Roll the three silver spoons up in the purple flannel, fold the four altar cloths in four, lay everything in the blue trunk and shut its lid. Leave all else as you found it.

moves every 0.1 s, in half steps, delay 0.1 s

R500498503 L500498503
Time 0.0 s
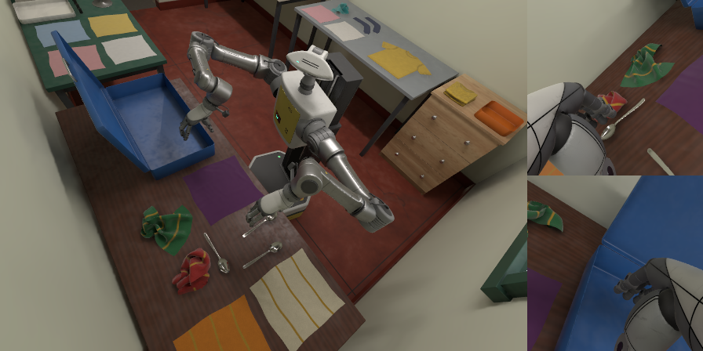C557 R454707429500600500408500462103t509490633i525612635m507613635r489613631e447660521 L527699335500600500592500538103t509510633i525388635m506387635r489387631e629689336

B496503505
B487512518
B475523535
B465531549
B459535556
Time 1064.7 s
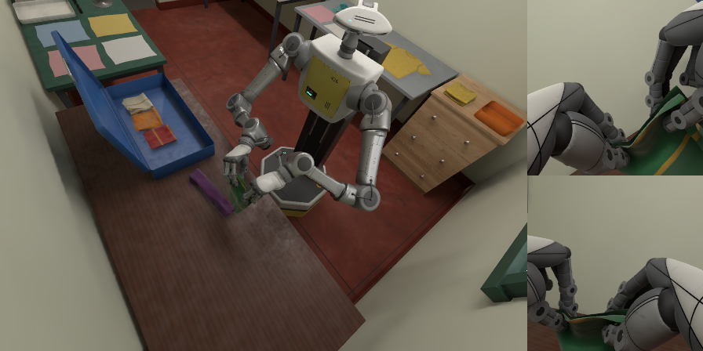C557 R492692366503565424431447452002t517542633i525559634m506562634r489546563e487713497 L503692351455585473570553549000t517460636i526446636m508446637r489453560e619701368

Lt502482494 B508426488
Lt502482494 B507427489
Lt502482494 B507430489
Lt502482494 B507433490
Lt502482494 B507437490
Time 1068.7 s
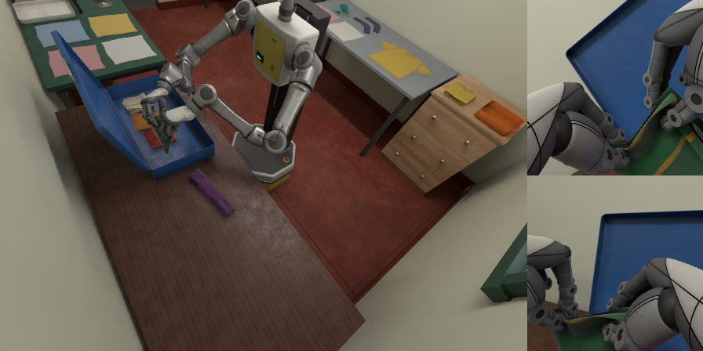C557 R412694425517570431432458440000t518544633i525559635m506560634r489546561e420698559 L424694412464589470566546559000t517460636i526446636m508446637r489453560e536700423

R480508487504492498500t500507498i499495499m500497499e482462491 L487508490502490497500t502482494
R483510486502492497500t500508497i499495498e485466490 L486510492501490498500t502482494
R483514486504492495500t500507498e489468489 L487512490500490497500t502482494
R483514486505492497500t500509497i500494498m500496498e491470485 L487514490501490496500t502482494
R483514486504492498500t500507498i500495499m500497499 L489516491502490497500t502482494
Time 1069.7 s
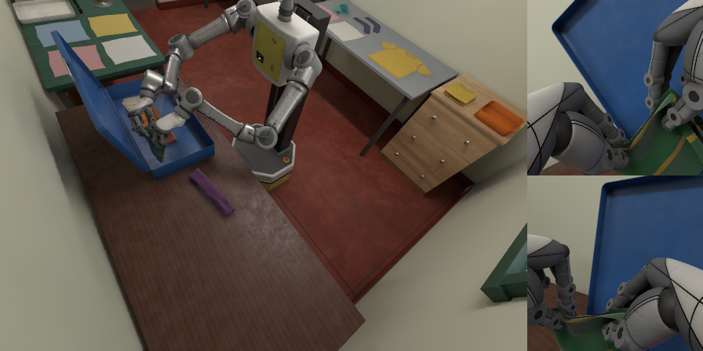C557 R403702417531574440440466427000t518544633i525559635m507560634r488546560e415683553 L418703405474591469558541570000t517460636i526446636m508446637r489453560e527701427

R494524488503496500500t500509497 L493526489501494498500t502482494e492500504
R497524488503498500500t500509497 L496526489501496498500t502482494
R498518493t500507497 L498516493t502482494
Rt500504499i499496499m500498500 Lt502482494
Rt500502500i500497499m500499500r501500501 Lt502482494
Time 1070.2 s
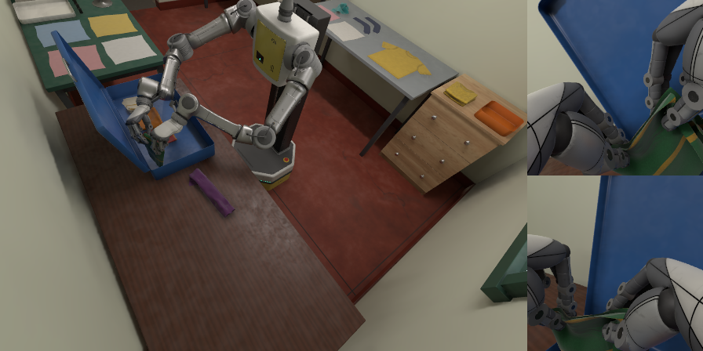C557 R401709414533574442442468425000t518544633i525559635m507560634r488546560e416681550 L416709403476592469556539573000t517460636i526446636m508446637r489453560e526701428

Rr501499502 Lt502482494
R503498502t500503499 Lt502482494
Ri499497499m500498499r500499502 Lt502482494
Lt502482494
R504498501 Lt502482494
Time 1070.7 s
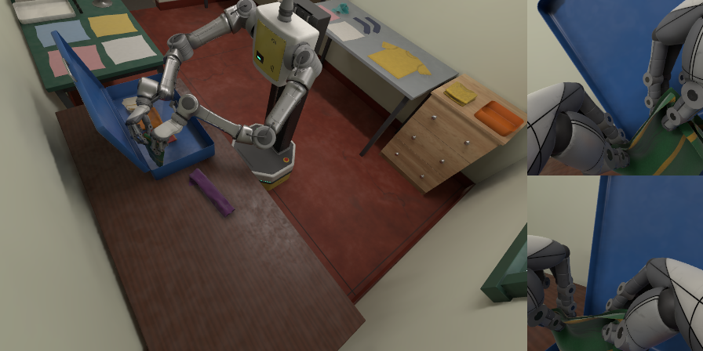C557 R401708414533574442442467425000t517543634i525558635m507560635r489545563e416682550 L416709403476592469556539573000t517460636i526446636m508446637r489453560e527701428

Rt500504499 Lt502482494
Rt500504499 Lt502482494
R503498502t500504499 Lt502482494
Rt500504499 Lt502482494
R503502502500498500500t500504499 L502502501t502482494
R503512502t500504499 L502512501t502482494
R502520504t500504499 L502522501500498500500t502482494
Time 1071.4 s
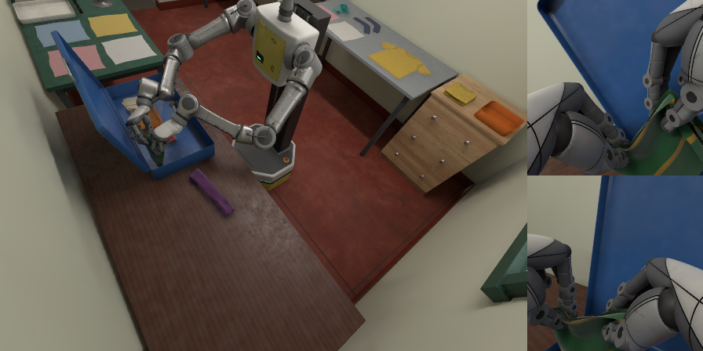C557 R401710414533574442443467425000t517543634i525559635m507560635r489545563e417682549 L416710403476592469556539573000t517460636i526446636m508446637r489453560e527702428

R502526504503500500500 L502524501t502482494
R505522504504500498500 L503522502t502482494
R506520505 L503520505t502482494
R508520509503500500500t500504499 L507520508t502482494
R509518512504500498500t500504499 L509518512t502482494
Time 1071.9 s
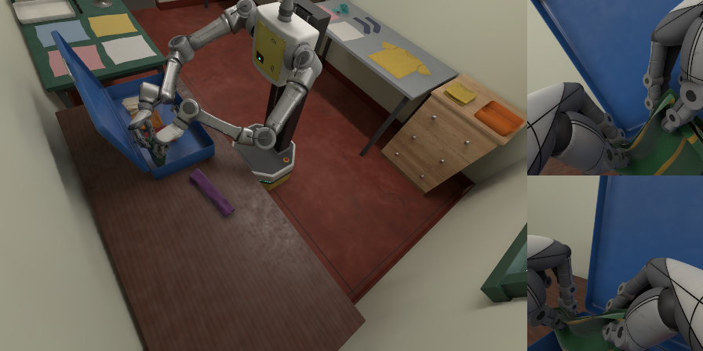C557 R402716414534575444442470424000t517543634i525559635m507560635r489545563e418684549 L417716403476592469556539573000t517460636i526446636m508446637r489453560e528705430

R510516516504500498500t500504499 L510516516501500498500t502482494
R514516518504500498500t500504499 L512518517t502482494
R514516518504500498500t500504499 L515518517501500498500t502482494
R515516517504500498500t500504499 L513516516t502482494
R513518516506500499500t500504499 L513516516501500498500t502482494
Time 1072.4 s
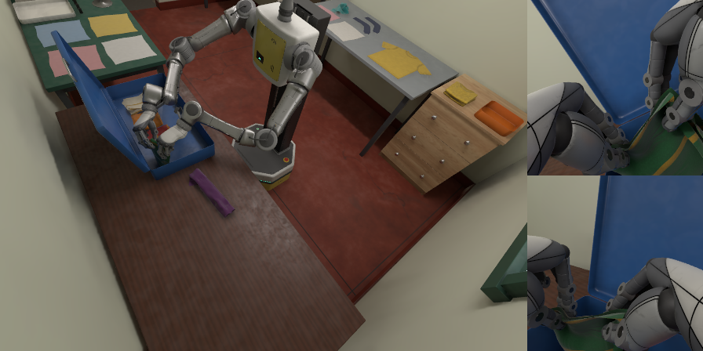C557 R405721418535577447442474423000t517543634i525559635m507560635r489545563e418687552 L420721407477593470556538574000t517460636i526446636m508446637r489453560e531709432

R513518516t500504499 L510518516t502482494
R513516516504500498500i499496499 L510516516t502482494e506506502
R513516516504500498500 L512516514501500498500t502482494
R512516514506500499500m499497499 L512516514t502482494
R512516514 L513518516503500500500t502482494
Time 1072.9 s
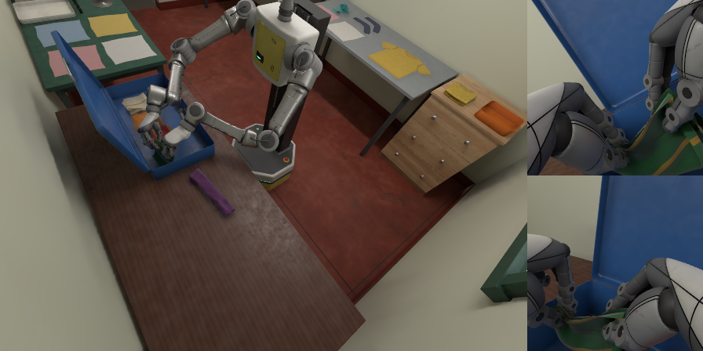C557 R408726422536579450441478422000t517543634i525559636m507560635r489545563e418690555 L422726411478593471557536574000t517460636i526446636m508446637r489453560e533711432

R512516517503500500500e499504504 L513516516t502482494
R512516517504502498500 L512516514501500498500t502482494
R513516516504502498500 L510516516t502482494
R513516516506500499500 L512516517501500498500t502482494
R513516516 L512514517t502482494
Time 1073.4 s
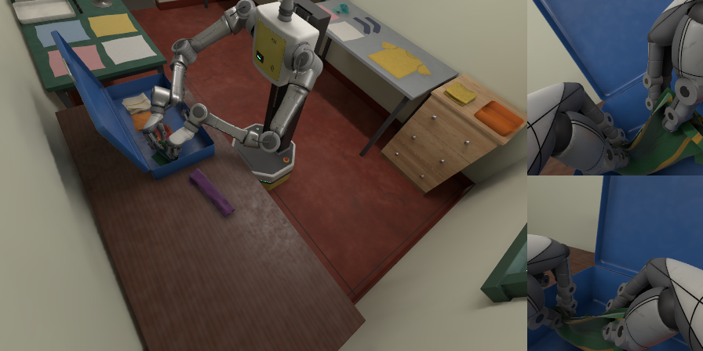C557 R411731426536580453440481422000t517543634i525559636m506559635r489545563e418693558 L425731414479594472557535574000t517460636i526446636m508446637r489453560e536714434

R513514516504500498500 L512514514501500498500t502482494
R513516516505500497500 L512516514t502482494
R512514514 L513516516503500500500t502482494
R513514516504500498500 L512516517503500500500t502482494
R512514517506500499500 L512514517501500498500t502482494
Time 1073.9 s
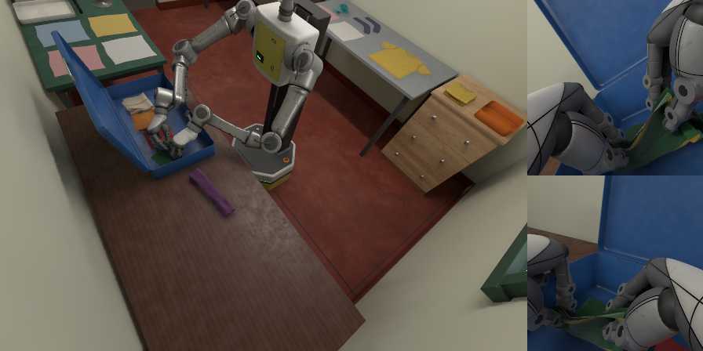C557 R413735429538581456440485421000t517543634i525559636m506559635r489545563e418695561 L428736418480594474557533575000t517460636i526446636m508446637r489453560e538718436

R512516517507500498500 L512514517501500498500t502482494
R512516517505500497500 L513516516501500498500t502482494
R513514516504500498500 L513516516501500498500t502482494
R513514516504500498500 L512514517501500498500t502482494e506504502
R512512514504500498500 L510512516501500498500t502482494
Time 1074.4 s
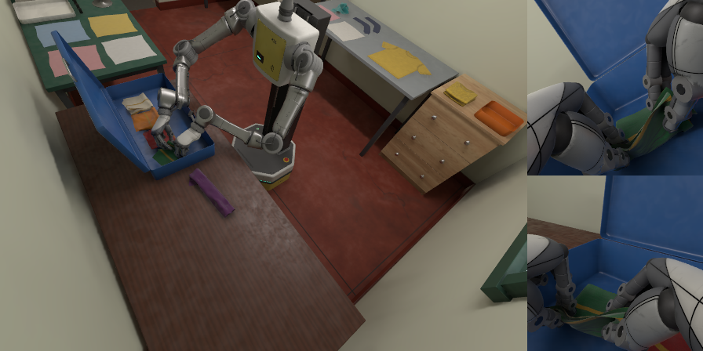C557 R416740433539582459440490421000t517543634i525559636m506559635r489545563e419697563 L431740422481595475558532575000t517460636i526446636m508446637r489453560e541720438

Lt502483494
L503500502t502482494
Lt502483494
L502498501t502482494
Lt502482494
Lt502482494
R500498503 Lt502482494
Lt502482494
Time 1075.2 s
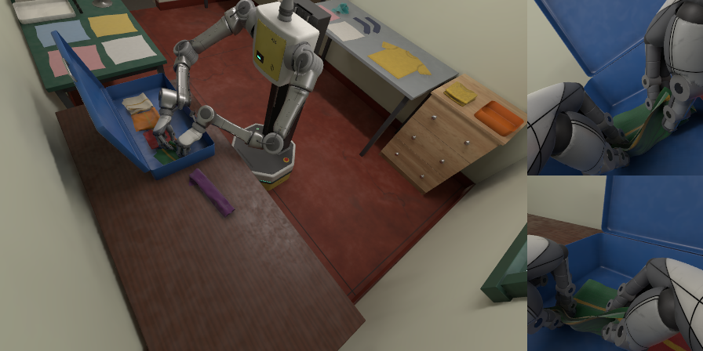C557 R417741434540583460440491421000t517543634i525559636m506559635r489545563e419697564 L432741423481595475558531576000t517460635i526446636m508446637r489453560e541720438

Lt502482494
Lt502482494
Lt502482494
Ri500496499 Lt502483494
Rt500503499i500497499m500498499r500500502 Lt502486495i498506497m498506496r500501502
R504496501501500498500t500501500i500499500m500499500r500499505 L503498502t501489497i499503498m498503497r500503506
Rt499495500i500504500m501504500r500499506 L503498502502502501500t501497499i500496500m499496499r500502507
Rt500499500i500501500m501500500r500499506 L503498502t501496499i500499499m500498499r500501506
R505498504t499495500i500505499m500504500 L503496502501500498500t500500499i499496499m500495499r500501506
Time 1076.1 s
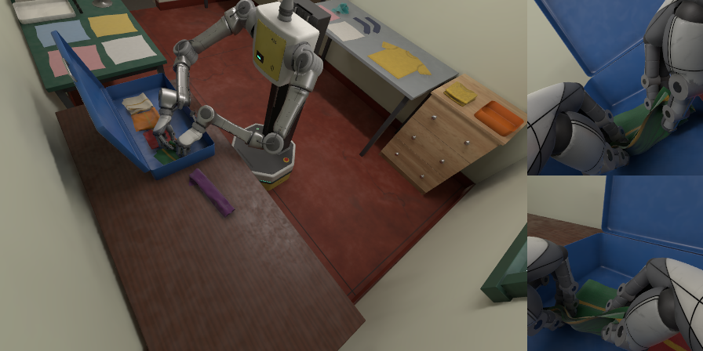C557 R417741434540583461440492421003t517541634i526560636m507561635r489544568e418697564 L432741423481595476558531575000t517458635i526443636m507444636r489456566e542721438

R505498504501500498500t500499500i500501500m500501500 L505496504t500500499i499498500m500497500
R503498505t499496500i500505500m500504500 L503498505501500498500t499503500i499495500m500494500
R503498505501500498500t500499500i500501500m500501500 L503498505503500500500i500498500m500498500
R503498505503500500500t499496500i500504500m500504500 L503498505503500500500t499505500i501496500m500496500
R503496505503500500500t500499500i500501500m500501500 L503496505501500498500t500502500i501499500m500499500
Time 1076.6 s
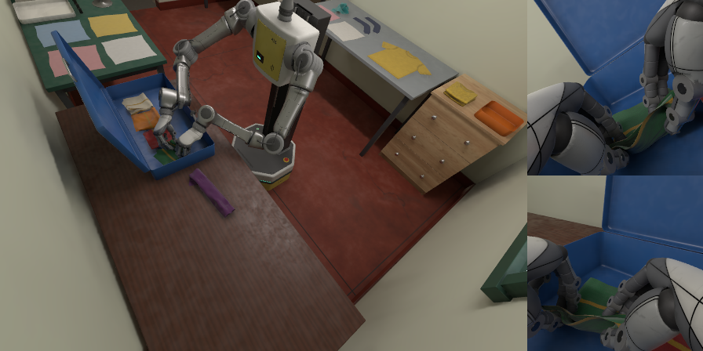C557 R418741435541583461439493421010t516537634i526564635m507564635r489544571e418697564 L433741424482596477558529576006t517460634i525438635m507438635r489457571e542721438

R506496505502500497500t499496500i500504500m500504500 L503498505502500497500t499504500i500496500m500496500
R505498507502500497500t500499500i500501500m500501500 L503496505t500501500i500499500m500499500
R505498507504500498500t499496500i500504500m500504500 L505496507502500497500t499504500i500496500m500496500
R505496507504500498500t499494500i500506500m500506500 L507498508504500498500t499507500i500494500m500494500
R508496509504500498500t499492500i500508500m500508500 L508498509505500497500t498510500i500490500m500491500
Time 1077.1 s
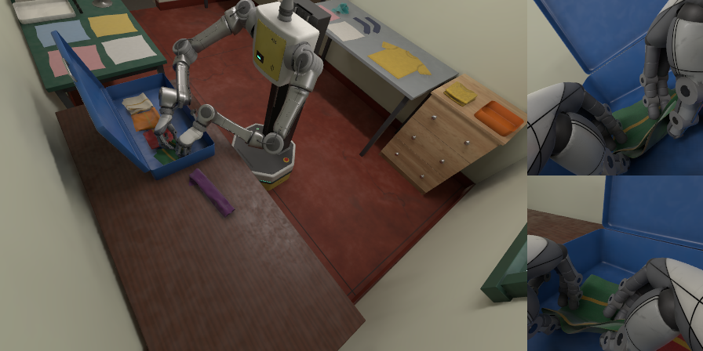C557 R419741436543583464439497421019t516533634i526568635m507569635r489544571e417696564 L434741425484597479559526576015t516465634i526434635m507434635r489457571e541721438

R510496513505500497500 L511498511507500495500m500492500
R512496517507500495500 L512496514507500495500t499505500
R514496518508500493500e489482504 L514496518508500493500i500498500
R515496520508500493500 L515496520508500493500t500501500
R515496520508500493500 L515494520508500493500
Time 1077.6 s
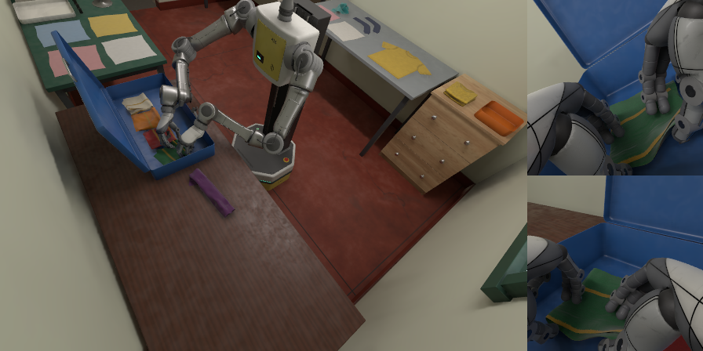C557 R422740440546583468439504421033t515526634i526575635m507576635r489544571e415693566 L436741429488598486560518578033t514474634i526425635m507424635r489457571e541721439

R517496521507500495500 L515494520
R515496520505500497500 L514496518502500497500
R515490517 L515490517502500497500
R513482516 L513482516
R510472513t500499500i500501500 L510472513e495492493
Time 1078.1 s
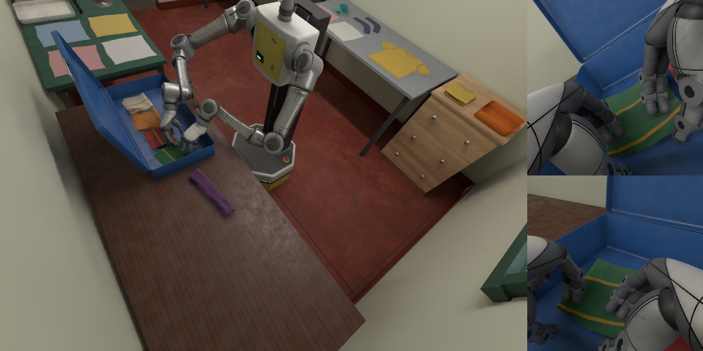C557 R425739445549583472439509421033t515526634i526575635m507576635r489544571e414692569 L440739434492599489561514578034t514474634i526424635m507424635r489457571e541722440

R507466511 L507466511t500501500i500499500m500499500e492488491
R505458504497498500500t500498500i500502500m500502500 L503460505499500502500t500502500m500498500
R503454502496498502500t500499500i500501500m500501500 L502454501t500501500m500499500
R500446503495500503500t500498500i500502500m500503500 L502444501499500502500t500502500i500498500m500498500
R503438502492500504500t500499500i500501500m500501500 L502438501497500500500t500501500i500499500m500499500
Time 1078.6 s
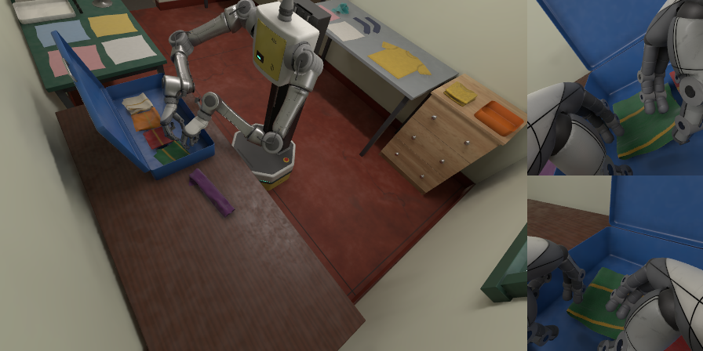C557 R426729446548583470439507421036t514525634i526577635m507577635r489544571e412688571 L441729435491599489560515578036t514475634i526423635m507423635r489457571e538719438

R503432502488500506500t500497500i500503500m500503500 L503432502496500502500t500503500i500497500m500497500
R503426502487500507500t500499500i500501500m499500500 L502426501495500503500t500501500i500499500m500499500e472472483
R502420504484500508500t500497500i500503500m500503500e489478511 L503420502495500503500t500503500i500497500m500497500e469466481
R503416502484498508500 L502416501495500503500
R503440502488500506500 L502438501
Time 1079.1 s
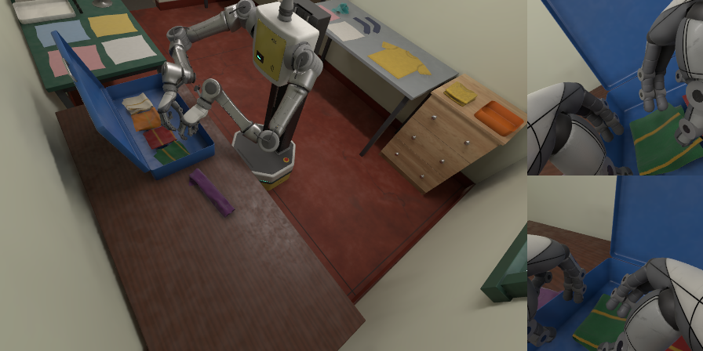C557 R426710446543581461439494421042t514522634i526580636m507580635r489544571e409683575 L441710435488598485560519578042t514478634i526420635m507420635r489457571e531712434

hold
L502496501
R503500500
hold
hold
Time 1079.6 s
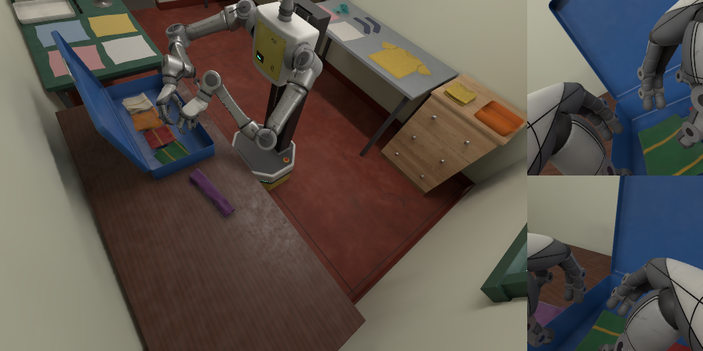C557 R426705446542580458439490421044t514521634i526581636m507581635r489544571e409683575 L441705435488598484560520577044t514479634i526419635m507419635r489457571e530711434

hold
R502498501 L504498501
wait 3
B500502500
B500511500
B500526501
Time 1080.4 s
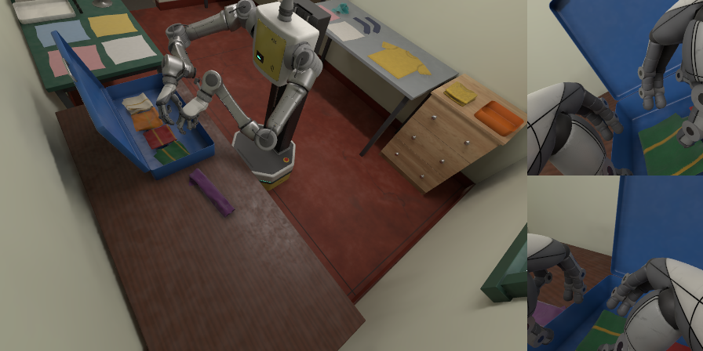C557 R427705446542580458439490421044t514521634i526581636m507581635r489544571e410683574 L442705435488598484560520577044t514479634i526419635m507419635r489457571e531711433

B500541501
B499552501
B499559501
B499561501
B500558501
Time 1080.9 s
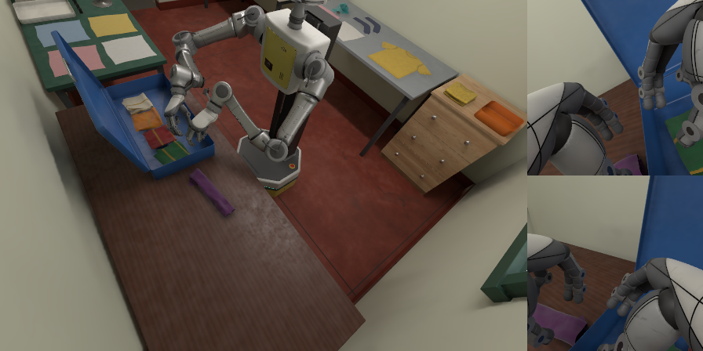C557 R443705426542581458440490421044t514521634i526581636m507581635r489544571e426683552 L458705415488598484560520578044t514479634i526419635m507419635r489457571e548711412

B500550501
B500538502
B500524501
hold
hold
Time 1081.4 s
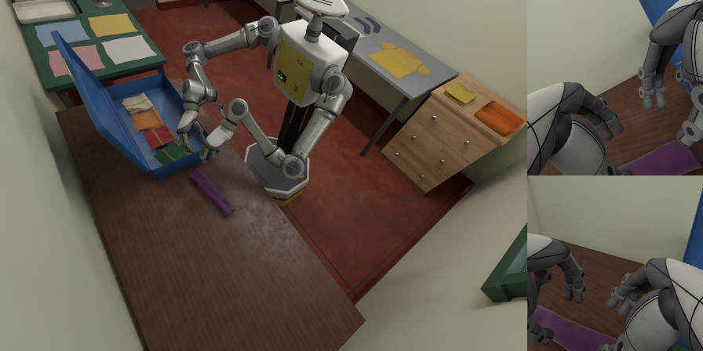C557 R456705409542581458440490421044t514521634i526581636m507581635r489544571e437683539 L471705398487598485559520578044t514479634i526419635m507419635r489457571e559711398

hold
hold
hold
hold
L502498501
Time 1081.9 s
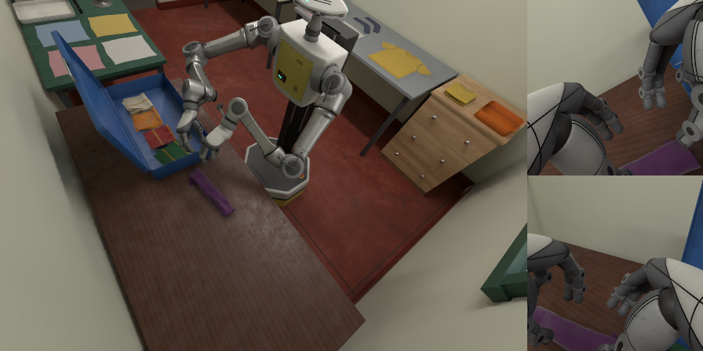C557 R455705410542580458440490421044t514521634i526581636m507581635r489544571e436683539 L470705399488598484559520578044t514479634i526419635m507419635r489457571e559711398

hold
hold
hold
R505500494506502505500 L514502483504502501500
R508502486510506510500t500499500i500501500m500501500 L523506465507504501500t500502500i500499500m500499500
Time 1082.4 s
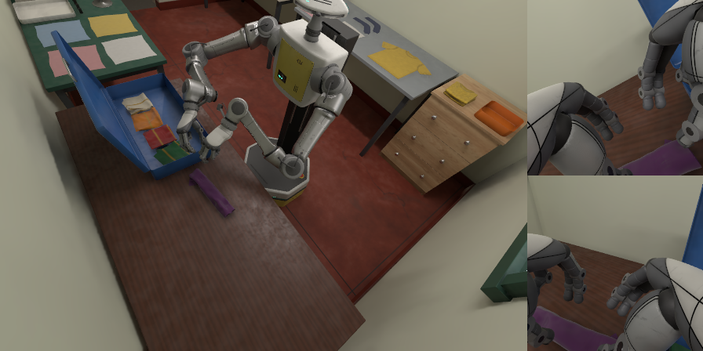C557 R455705410542581458440490421044t514521634i526581636m507581635r489544571e436683538 L470705399488598484560520578044t514479634i526419635m507419635r489457571e560711398

R512504481513506513500t499495500i500504500m500504500 L529510454510506500500t499505500i500495500m500495500
R510508480513506513500t500499500i500501500m500501500 L527510455510506500500t500501500i500499500m500499500
R509510482513506513500t499497500i500503500m500503500 L527512460509506502500t499503500i500497500m500497500
R508512483511506511500t500499500i500501500m500501500 L523514462507506501500t500501500i500499500m500499500
R511512483513506510500t499495500i500504500m500504500 L523516462507504501500t499505500i500495500m500495500
